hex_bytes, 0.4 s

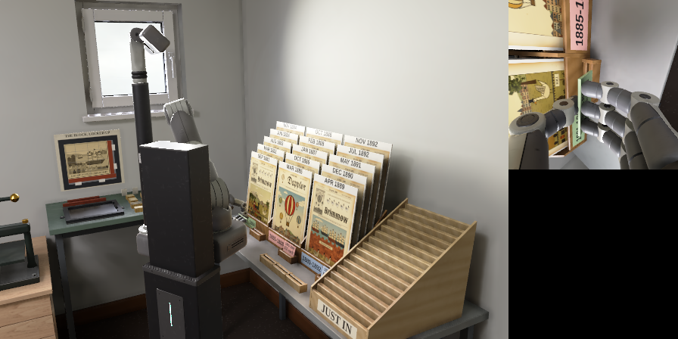R -83 717 1998, 59 75 29, -67 66 -34, 0, tips 0 -27 176, 30 -7 165, 0 -7 165, -30 -7 165. Base. Camera 820, -1 23 97, 100 3 0

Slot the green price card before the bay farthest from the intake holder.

80369692D4E88077FEFFF800800800800800800800800800800800800800800800
